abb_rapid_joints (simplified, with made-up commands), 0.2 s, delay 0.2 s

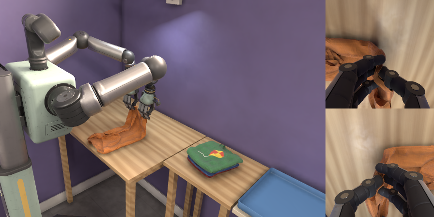R joints 112 16 -115 86 -69 25 -21, 573 -65 135, -3 8 -100, -100 -2 3, 0, tips 0 -4 142, 23 3 144, 0 13 147, -23 2 144. L joints 113 17 -117 87 -68 27 -21, 574 80 135, -4 -8 -100, 100 0 -4, 0, tips 0 6 144, 23 0 144, 0 -12 148, -23 -1 144. Torso joints 674. Base. Camera -255 -1026 788, 64 64 -43, 73 -68 6
T_ROB_R: MoveAbsJ [111.9,16.2,-114.6,85.9,-69.3,25.3,-21.1], v10, fine, tool0;
T_ROB_R: g_MoveTo 0.0;
T_ROB_R: Set_thumb [0.0,-4.0,142.4];
T_ROB_R: Set_index [23.0,2.6,144.2];
T_ROB_R: Set_middle [0.0,12.9,147.4];
T_ROB_R: Set_ring [-23.0,2.5,144.1];
T_ROB_L: MoveAbsJ [113.1,17.4,-116.9,86.5,-68.1,26.7,-20.7], v10, fine, tool0;
T_ROB_L: g_MoveTo 0.4;
T_ROB_L: Set_thumb [0.0,6.1,143.9];
T_ROB_L: Set_index [23.0,-0.2,144.2];
T_ROB_L: Set_middle [0.0,-12.0,148.3];
T_ROB_L: Set_ring [-23.0,-1.5,144.3];
Set_torso [674.2];
Set_base [0.0,0.0,0.0];

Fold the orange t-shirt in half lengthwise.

T_ROB_R: MoveAbsJ [112.5,17.7,-113.4,89.5,-69.8,24.5,-19.0], v80, fine, tool0;
T_ROB_R: Set_thumb [0.0,2.8,139.1];
T_ROB_R: Set_index [23.0,3.4,144.3];
T_ROB_R: Set_middle [0.0,3.6,143.8];
T_ROB_R: Set_ring [-23.0,2.3,144.1];
T_ROB_L: MoveAbsJ [113.8,18.9,-115.7,90.4,-68.6,25.3,-18.0], v80, fine, tool0;
T_ROB_L: g_MoveTo 0.0;
T_ROB_L: Set_thumb [0.0,-2.9,139.3];
T_ROB_L: Set_index [23.0,0.1,144.2];
T_ROB_L: Set_middle [0.0,-0.2,144.0];
T_ROB_L: Set_ring [-23.0,0.4,143.6];
Set_base [-0.1,0.0,0.0];
